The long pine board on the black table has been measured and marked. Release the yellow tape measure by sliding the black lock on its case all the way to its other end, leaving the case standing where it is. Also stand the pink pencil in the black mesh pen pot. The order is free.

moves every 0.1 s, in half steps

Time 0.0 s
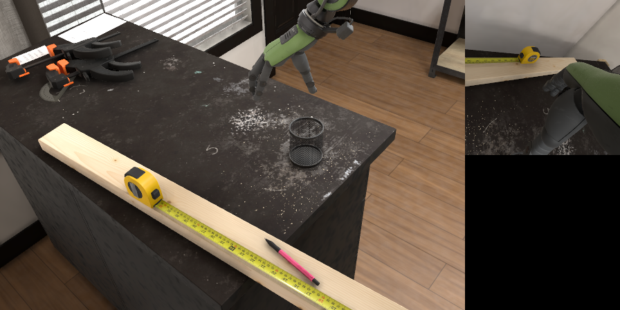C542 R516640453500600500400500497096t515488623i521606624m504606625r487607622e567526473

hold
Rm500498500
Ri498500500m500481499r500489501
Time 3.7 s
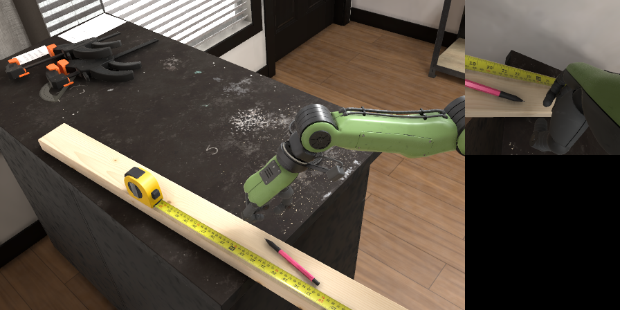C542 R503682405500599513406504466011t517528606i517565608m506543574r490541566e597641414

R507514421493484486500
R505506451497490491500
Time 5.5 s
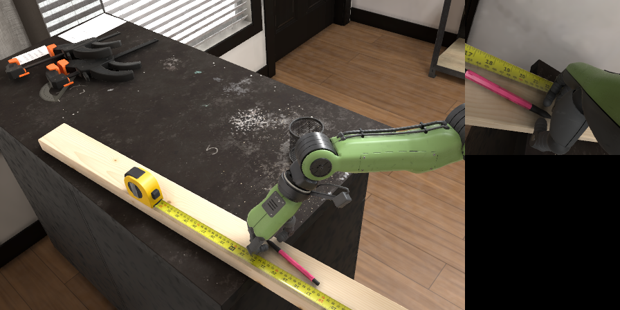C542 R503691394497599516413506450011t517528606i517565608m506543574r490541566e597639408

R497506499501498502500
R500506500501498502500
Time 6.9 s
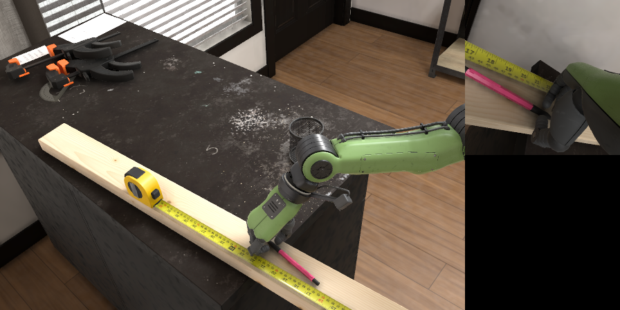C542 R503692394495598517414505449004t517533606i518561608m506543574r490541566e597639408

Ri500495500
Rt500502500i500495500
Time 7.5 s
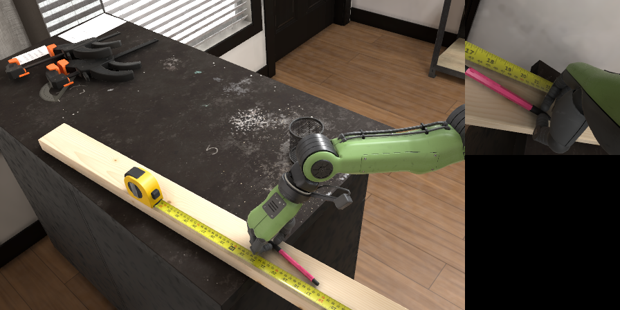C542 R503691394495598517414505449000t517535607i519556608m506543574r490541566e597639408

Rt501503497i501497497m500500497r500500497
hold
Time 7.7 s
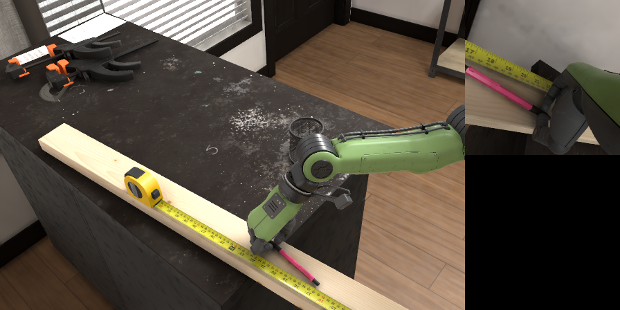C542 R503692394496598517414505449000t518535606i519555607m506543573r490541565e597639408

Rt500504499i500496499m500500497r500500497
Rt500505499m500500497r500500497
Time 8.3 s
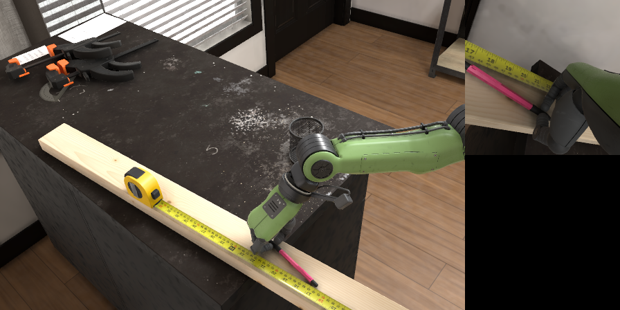C542 R503692394495598517414505449000t517535606i519555608m506543567r490541559e597639408

R501484502495508493500m500500497r500501498
R499476503495508493500t501504499i501495498r500501498
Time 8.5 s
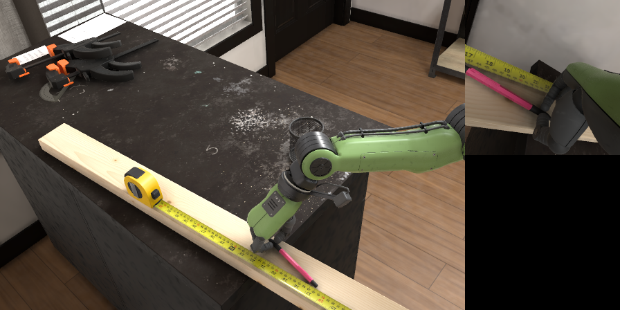C542 R504691394498599516413506450000t517535606i519555608m506543566r490542558e596639408

R498474501495508493500t501502499i501497498m500501498r500501499
R498472501495508493500m500501500r500500501
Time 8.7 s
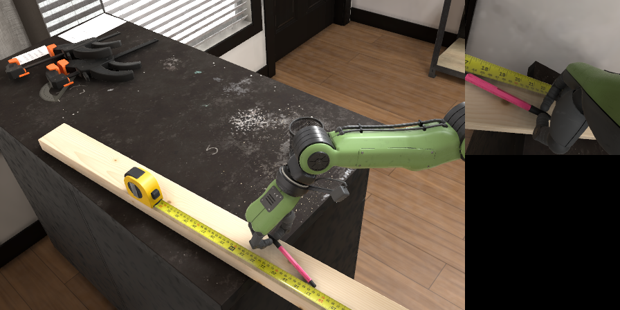C542 R503688394500599514412507453000t517535606i519555608m506543565r490542557e595639408

R500474500496508495500m500501501
R500482500497504497500m500500502
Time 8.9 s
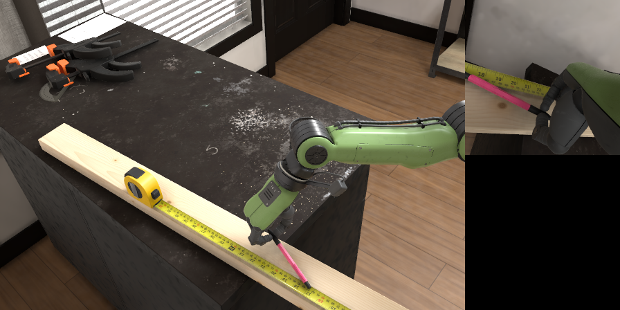C542 R504684394504599511411508456000t518535606i519555608m506544565r490542558e594639408

hold
hold
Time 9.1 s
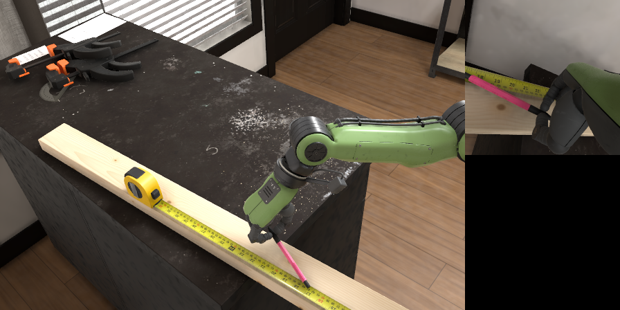C542 R504684394504599511410509456000t518535606i519555608m506544566r490542558e594638408

hold
R501478525504500511500
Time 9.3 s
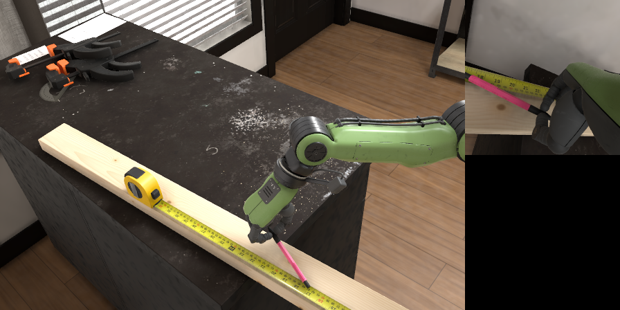C542 R504684394504599511410509456000t518535606i519555608m506544566r490542558e594638408

R505456554509502524500
R514444578513502536500
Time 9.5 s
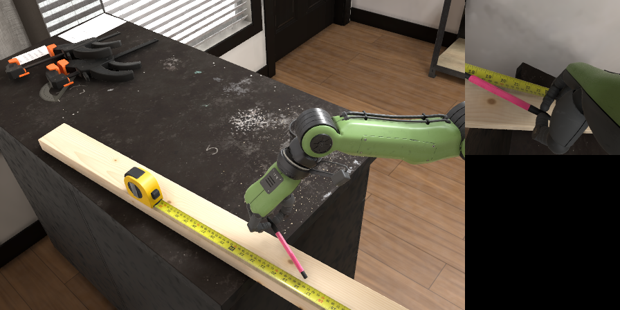C542 R503680398499599513410504457000t518535606i519555608m506544566r490542558e598640410

R520440593520502544500t499503499i500497498r500500501
R527442601526500548500t499504499i500496498
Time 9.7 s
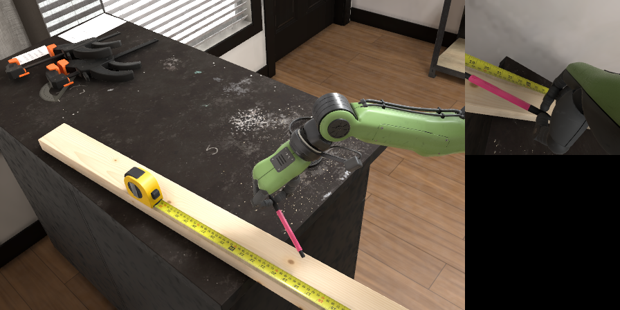C542 R505672409480596521410491457000t518535606i519555608m506544566r490542558e606643415

R531446606529498549500m500501499r500500499
R533448607533496548500t500505498i501495497m500501498r500501498
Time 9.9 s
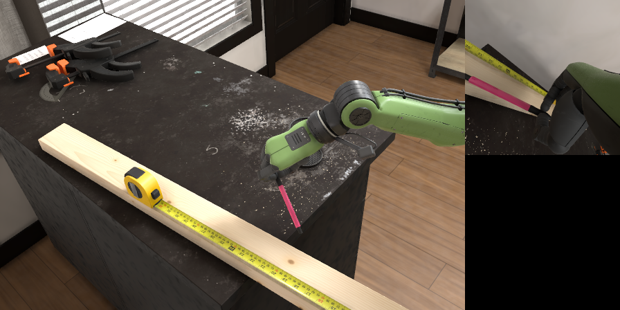C542 R508666421463588531413479455000t518536606i519555608m506544566r490542559e616646423

R536448608534492547500t500505497i501494496
R537448606534486545500t500506497m500500498r500501498
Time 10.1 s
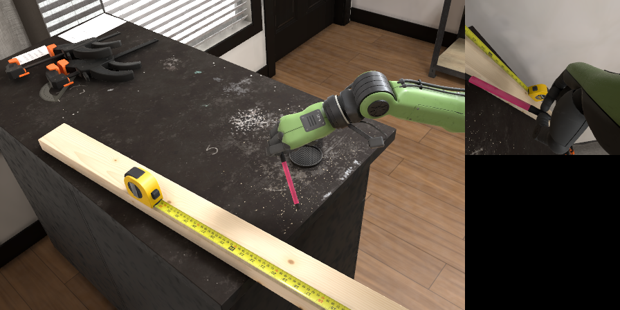C542 R511660432448575540419471450000t518536606i519555608m506545564r490543557e626645434

R534446605535478543500i501493496
R528444598534468539500
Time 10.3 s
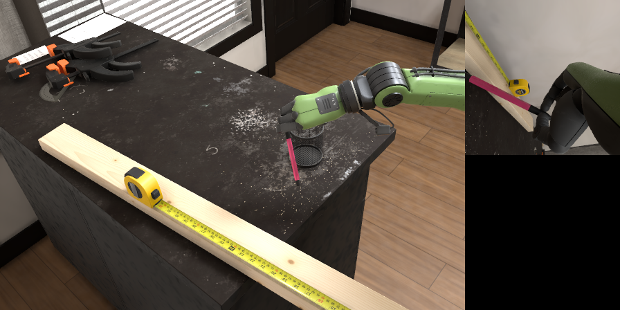C542 R514655441437564544425466443000t518536606i519555608m506545564r490543556e635641451

R519444587533460531500
R510452573533454520500
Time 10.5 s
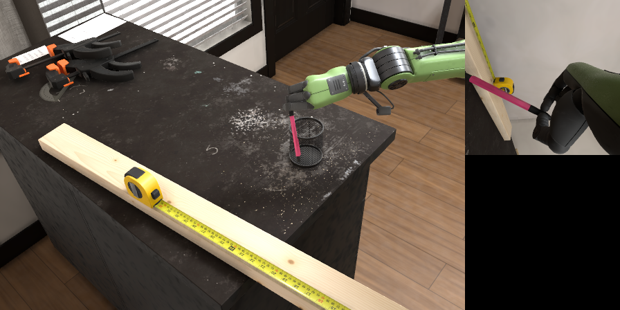C542 R517648451424549542439465429000t518536606i519555608m506545563r490543556e639630472

R504460563533452513500
R506474556531452508500t500505498i501494497
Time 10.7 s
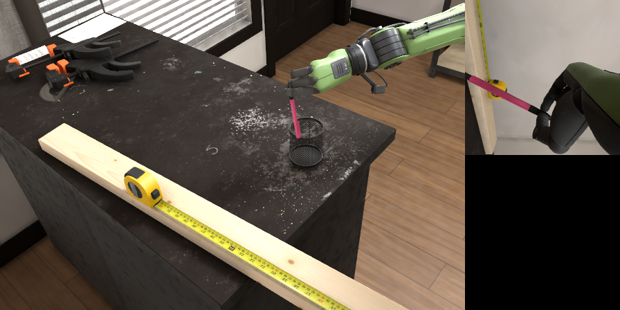C542 R518642460412538530459473413000t518536606i519555608m506545563r490543556e638615488

R511484553529456504500t500503499i501496498
R515494546526464501500t500502499m500500501r500499502
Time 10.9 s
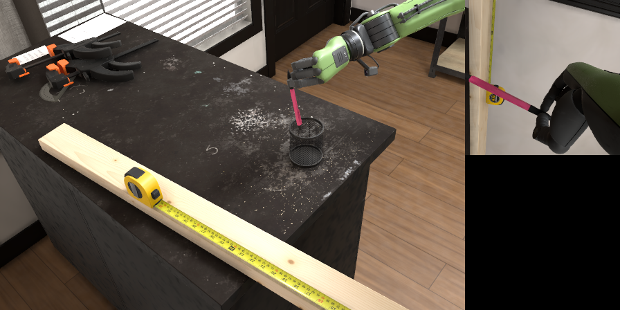C542 R519640465408534518475483405000t518536606i519555608m506545563r490543556e635602497

R516502537519474499500m500500502
R510504520510486498500m500499503r500499503
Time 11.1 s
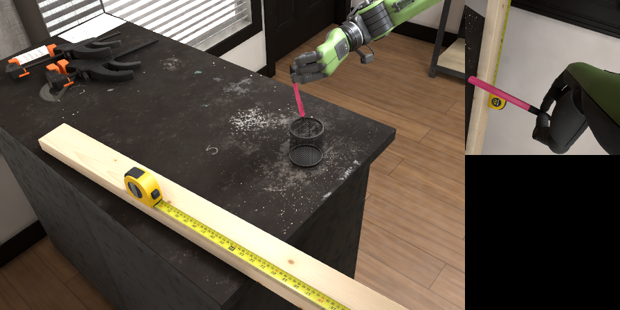C542 R520640468406533512483489402000t518535606i519555608m506545564r490543557e633594501

hold
hold
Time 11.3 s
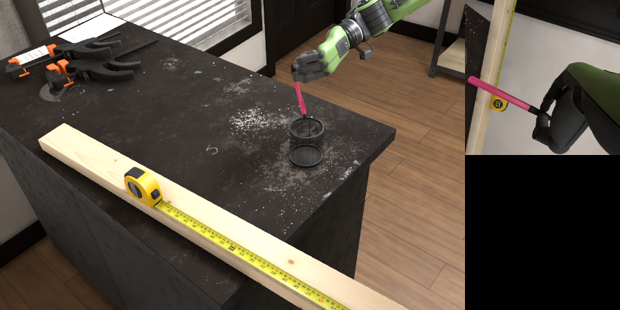C542 R521640470406533509487492401000t518535606i519554608m506544566r490542559e633592501

R496508495500508500500
R496518495503516501500
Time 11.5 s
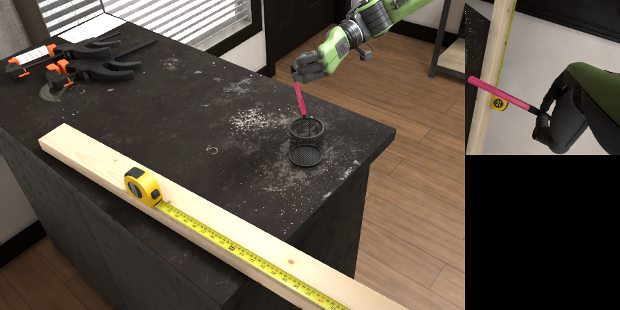C542 R521641470406533511485492401000t518535606i519554608m506544566r490542559e633594501

R498524494504524499500
R500528496506528498500
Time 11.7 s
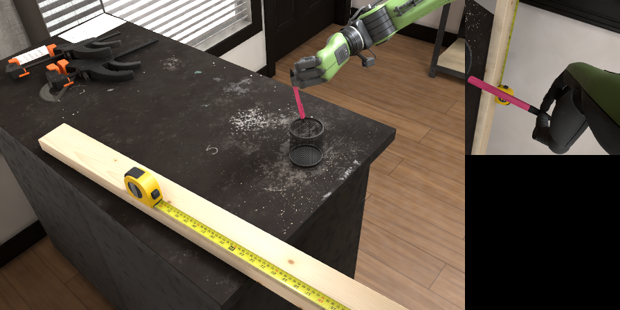C542 R520643470408533520477493403000t518535606i519554608m506544566r490542559e635599499

R503536497506530498500
R503546497506532498500
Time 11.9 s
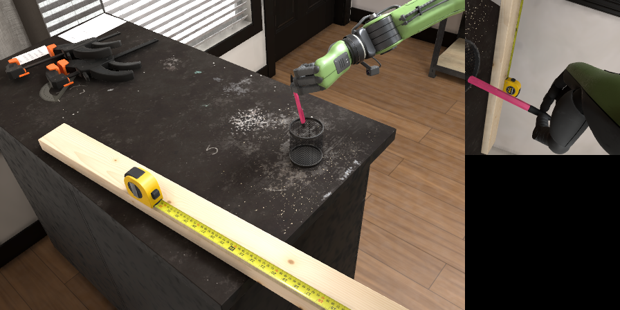C542 R521646470410533528469495405000t518535606i519554608m506544566r490542559e638606494

R505560496506530498500
R505572496506526498500
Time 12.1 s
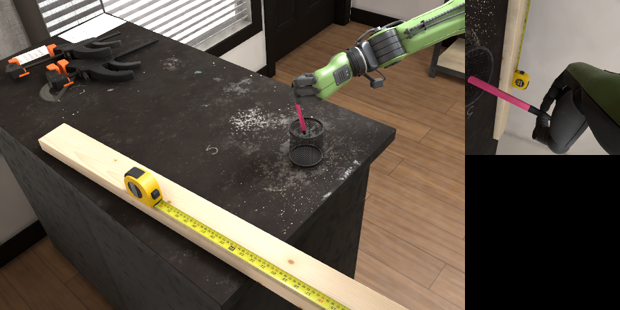C542 R521652470414533539457497410000t518535606i519554608m506544566r490542559e641615487

R502570495504520499500
R502562495501514497500
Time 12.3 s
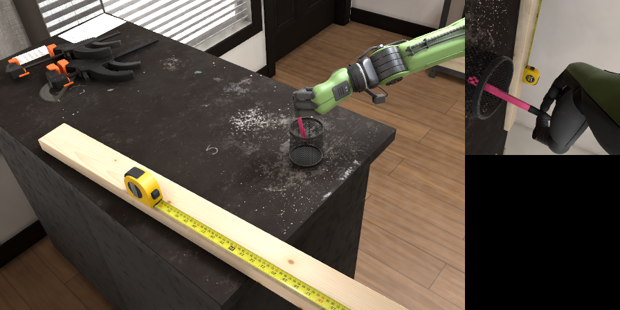C542 R522662470419533549448499415000t518535606i519554608m506544566r490542559e642624478

R503548497501508497500
R503532497502504499500
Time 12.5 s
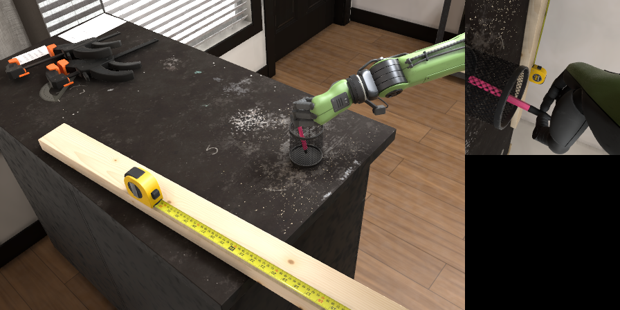C542 R522667470421533552445500416000t518535606i519554608m506544566r490542559e642628473

R501516497500502500500
R502504499
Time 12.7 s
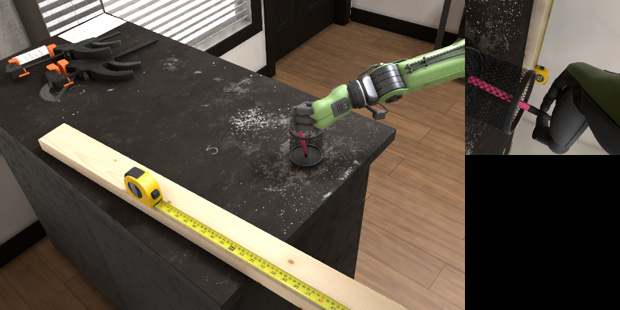C542 R522669469422533553444500417000t518535606i519554608m506544566r490542559e642630471

hold
hold
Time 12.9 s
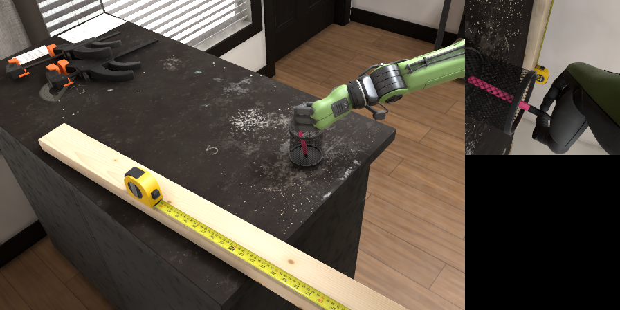C542 R522669469422533553444500417000t518535606i519554608m506544566r490542559e642629471

Rm500500501
Rt500499504i499502504
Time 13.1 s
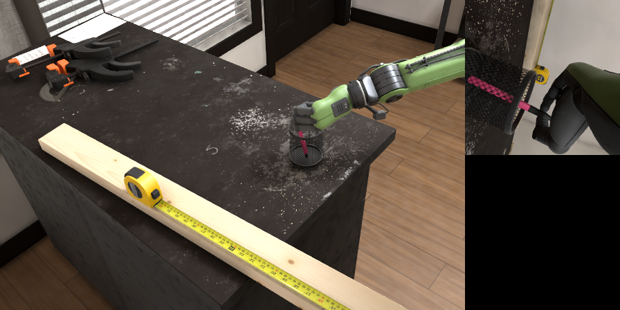C542 R522669469422533552444500417000t518535606i519554608m506544566r490542559e642629471

Rt501486514i496518515m500500502r500499502
Rt498468518i496539517m500501504r500499504
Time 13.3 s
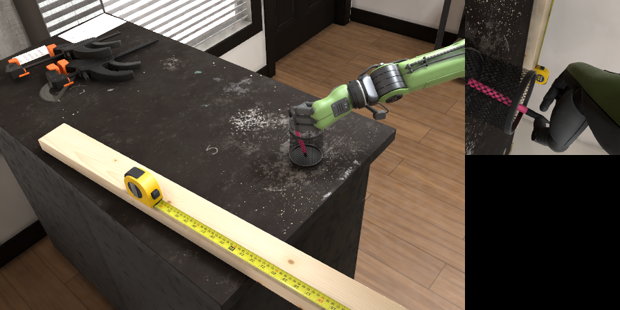C542 R522669469422533552444500417011t518528616i516565619m506544568r490541560e642629471

Rt499461513i496543510m500501504r500499505
Rt500469504i500533500m500500506r500499505
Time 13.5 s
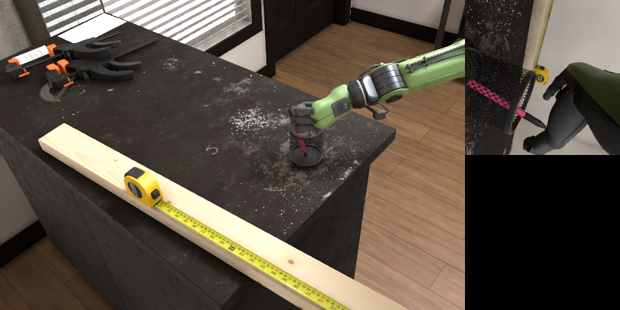C542 R522669469422533552444500417045t517507625i514590626m506544570r490541563e642629471

Rt499483499
Rt498492498i501505499
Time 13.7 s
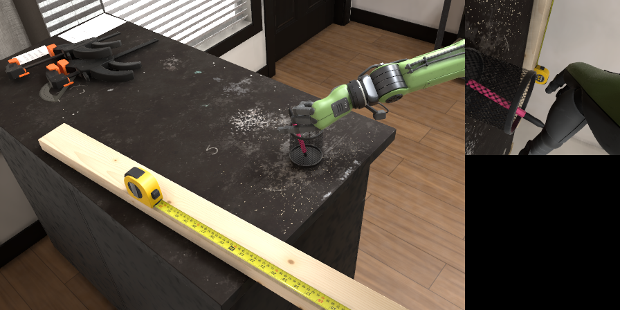C542 R522669469422533552444500417068t517491624i515605624m506544574r490540566e642629471

Rt498495499i501502500
hold
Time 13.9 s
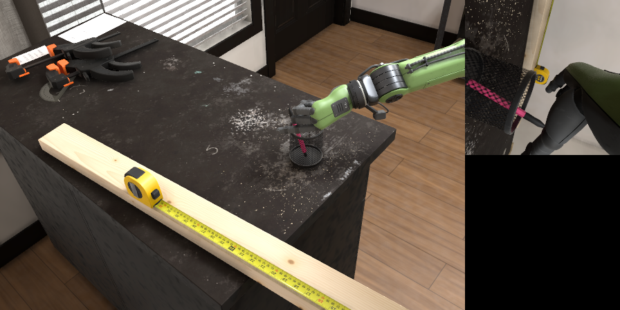C542 R522669469422533552444500417070t515489623i515606624m506544574r490540566e642629471

hold
hold
R507466495496492501500
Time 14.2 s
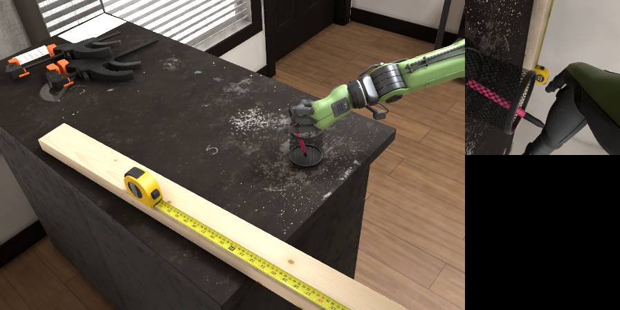C542 R522669469422533552444500417072t515488623i516606624m506544574r490540566e642629471

R506432487489484504500
R482424479470490511500i499500500
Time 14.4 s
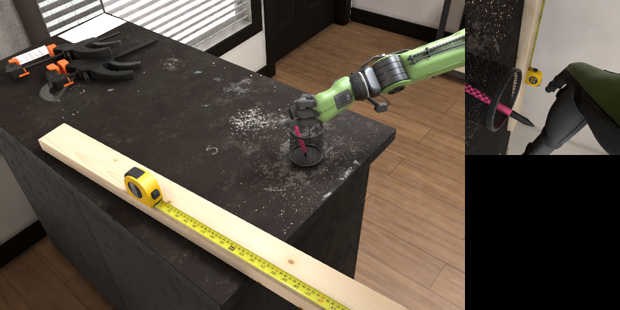C542 R523664468419534549448498415072t515488623i516606624m506544574r490540566e643624478

R454432472452502515500
R435444469444508516500
